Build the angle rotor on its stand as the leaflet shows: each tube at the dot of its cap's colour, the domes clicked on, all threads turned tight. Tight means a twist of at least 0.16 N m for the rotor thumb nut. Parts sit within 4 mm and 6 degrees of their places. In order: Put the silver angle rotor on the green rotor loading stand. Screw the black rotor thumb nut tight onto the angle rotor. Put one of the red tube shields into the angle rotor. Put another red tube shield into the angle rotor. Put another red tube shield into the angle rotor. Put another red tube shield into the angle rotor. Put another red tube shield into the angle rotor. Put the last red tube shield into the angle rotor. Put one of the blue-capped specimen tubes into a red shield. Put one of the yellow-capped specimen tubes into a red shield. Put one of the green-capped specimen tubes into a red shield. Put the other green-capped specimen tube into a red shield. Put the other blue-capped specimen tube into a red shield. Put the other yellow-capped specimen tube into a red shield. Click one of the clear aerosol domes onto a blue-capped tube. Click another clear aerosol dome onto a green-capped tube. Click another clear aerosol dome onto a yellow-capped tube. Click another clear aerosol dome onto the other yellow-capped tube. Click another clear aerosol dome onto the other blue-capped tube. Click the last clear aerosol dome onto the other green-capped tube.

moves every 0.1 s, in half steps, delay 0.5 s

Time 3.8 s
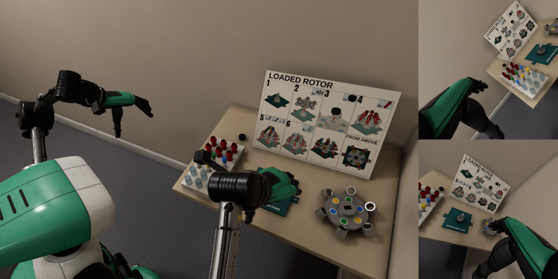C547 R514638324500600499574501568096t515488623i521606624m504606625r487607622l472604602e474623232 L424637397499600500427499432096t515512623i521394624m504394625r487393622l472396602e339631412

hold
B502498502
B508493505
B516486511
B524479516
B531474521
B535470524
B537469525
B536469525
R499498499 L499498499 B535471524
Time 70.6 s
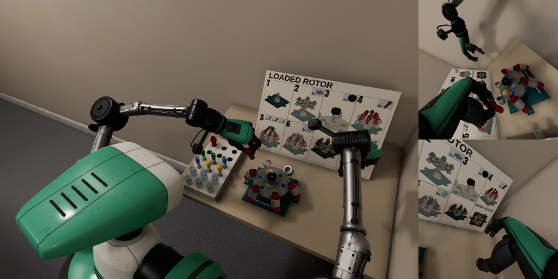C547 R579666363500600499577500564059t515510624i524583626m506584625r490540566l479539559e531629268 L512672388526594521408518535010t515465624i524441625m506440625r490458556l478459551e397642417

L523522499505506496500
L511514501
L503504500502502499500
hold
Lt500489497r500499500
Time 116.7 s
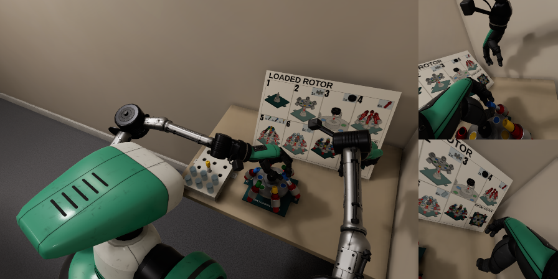C547 R579666363500600499577500564059t515510624i524583626m506584625r490540566l479539559e531629268 L535682369546585473412537470008t514464624i524442625m506442624r490457556l478458551e415650414

Li500498500
Lt500501500m500498500r500500501l500501501
Lt500502500m500498500r500501502l501503503
Li500499500r500501506l501503504
L499496498t500502500r500501504l501501505
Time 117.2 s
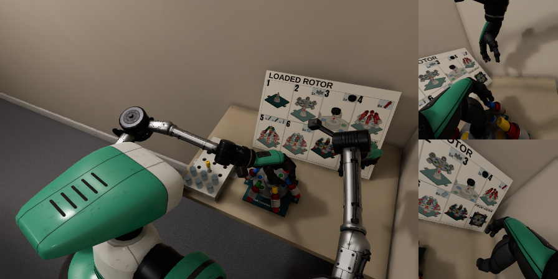C547 R579666363500600499577500564059t515510624i524583626m506584625r490540566l479539559e531629268 L537686367546585473412538470012t515466624i524439625m506441625r490458556l478458551e418652413

Ll500500503
Lr500500502l500501503
Ll500500502
Lr500500502
Lr500500502l500500502
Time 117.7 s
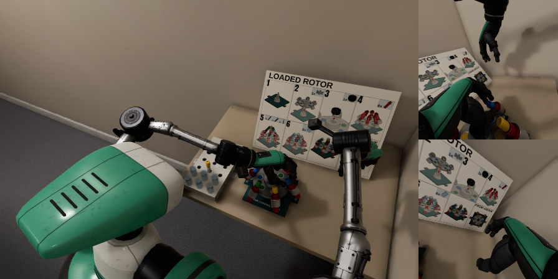C547 R579666363500600499577500564059t515510624i524583626m506584625r490540566l479539559e531629268 L537686367546585473412538470017t515469624i524437625m506437625r490459560l479461554e418652413

L493490504
L484472508501500502500r500500502
L463458518505502506500
L435456528509506514500
L413462536513508518500e425450516
Re502504499 L400472542515508521500e418456514
L395482543516508523500e412470513
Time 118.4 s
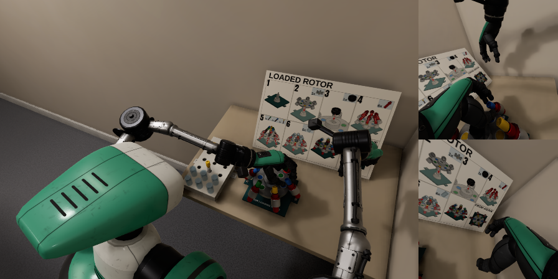C547 R579666363500600499577500564059t515510624i524583626m506584625r490540566l479539559e531629268 L537686367546585473412538470018t515470624i524436625m506437625r490459565l478461559e418652413

L392486543516508526500
L392492543516510526500
L392496543516510526500
L394502544515508524500e422502503
L394508544515508524500e421502498
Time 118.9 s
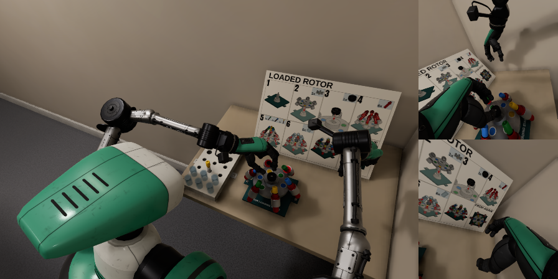C547 R579666363500600499577500564059t515510624i524583626m506584625r490540566l479539559e531629268 L520677375535591478408530476018t515470624i524436625m506437625r490459566l478461560e403642416

L401516541516508523500
L413526533514508523500
L438534526510506518500
L466538515507504512500
L487530506
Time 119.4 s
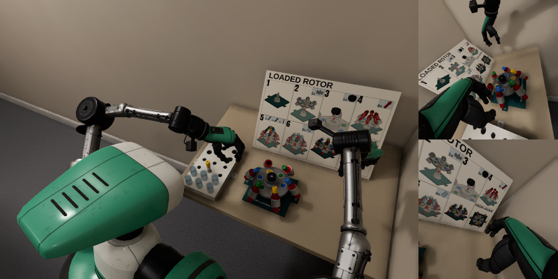C547 R579666363500600499577500564059t515510624i524583626m506584625r490540566l479539559e532629268 L493675386516598489402514485018t515470624i524436625m506437625r490459566l478461560e382641418

L496514501
L500504500
hold
hold
hold
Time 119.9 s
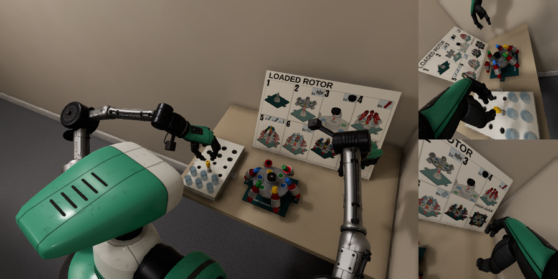C547 R579666363500600499577500564059t515510624i524583626m506584625r490540566l479539559e532629268 L474682394500600498400500491018t515470624i524436625m506437625r490459566l478461560e369644418

hold
L500506500
L500514500
L500522500501500502500
L500524500t500498500i500502500m500501500
L499520498t500496500i500504500m500504500
L500514500i500504500
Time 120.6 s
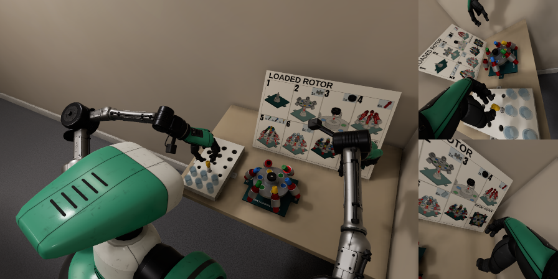C547 R579666363500600499577500564059t515510624i524583626m506584625r490540566l479539559e532629268 L474684394499600499400499492018t515470624i524436625m506437625r490459566l478461560e369645418

L500506500t500497500i500504500m500504500
Lt500497500i500504500m500504500
Lt500501500i500505500m500501500
L499498498t501497499i499501500
L499488498t501491498i499502499m500502499r500500498l501499498e497490497
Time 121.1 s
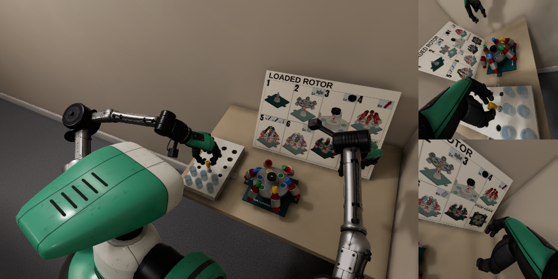C547 R579666363500600499577500564059t515510624i524583626m506584625r490540566l479539559e532629268 L474689394499600500400499492015t515468624i524438625m506438625r490459566l478461560e369647419

L500474500t501488496i499502498m500503498r500500497e496484495
L500456500t501492498m500503499l501499497
L503446497t500493498i499505498m500505498r499500497
L527442488509496498500l500500498
L555450475517494499500t500492498r500500497l500500498
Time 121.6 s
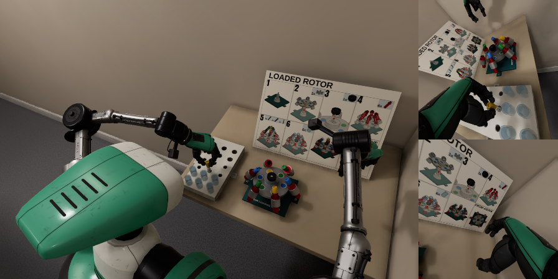C547 R579666363500600499577500564059t515510624i524583626m506584625r490540566l479539559e532629268 L474689394499600500400499492010t515467624i524443626m506442625r490459566l478461560e369647419

L581462463526492500500t501491497i499505499l500500498e597436482
L595470460527492498500r500499497l500499498e612434469
L599476459529492497500t501489497m499505498l500499498e615440459
L599480459529490497500t501488497i498506498m499506498r500499497l500499498e616448448
L599484459529490497500l500499498e613456439
